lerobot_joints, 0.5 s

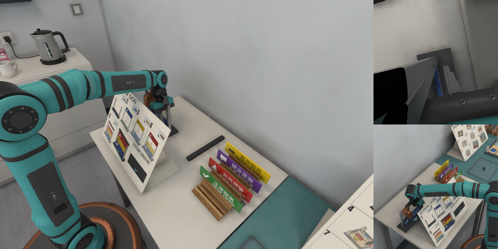R joints -3 2 108 -16 76 -66, 640 -31 67, -8 -27 -96, -96 29 0, 32. Base. Camera 73 -543 716, 62 42 -66, 58 -82 3
{"j1.pos": -2.7, "j2.pos": 1.9, "j3.pos": 108.4, "j4.pos": -15.9, "j5.pos": 75.6, "j6.pos": -65.6, "grip.pos": 29, "forward.pos": 0.0, "left.pos": 0.0, "turn_left.pos": 0.0}

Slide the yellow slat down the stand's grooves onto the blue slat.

{"j1.pos": -2.8, "j2.pos": 0.9, "j3.pos": 104.7, "j4.pos": -15.6, "j5.pos": 80.2, "j6.pos": -66.9, "grip.pos": 29, "forward.pos": 0.0, "left.pos": -0.2, "turn_left.pos": 0.0}
